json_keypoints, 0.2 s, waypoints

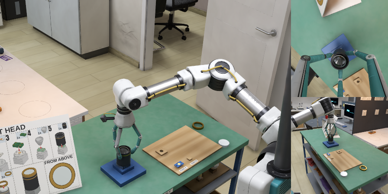R 626 71 106, 0 0 -100, 37 -93 0, 53, tips 0 -32 199, 32 11 199, -26 19 199. Base. Camera -357 993 1170, 59 -62 -51, -71 -71 4
{"arm": {"points": [626.1, 71.3, 226.1, 612.2, 105.2, 106.2, 639.2, 37.4, 106.1], "thumb": [0.0, -32.3, 198.7], "index": [32.0, 10.7, 199.1], "middle": [-26.3, 19.3, 198.9]}, "base": [0.0, 0.0, 0.000]}

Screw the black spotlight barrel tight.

{"arm": {"points": [626.8, 70.8, 226.2, 616.9, 97.7, 106.2, 635.8, 43.3, 106.2], "thumb": [0.0, -19.6, 195.7], "index": [8.0, 12.7, 195.1], "middle": [-15.3, 2.3, 194.9]}}
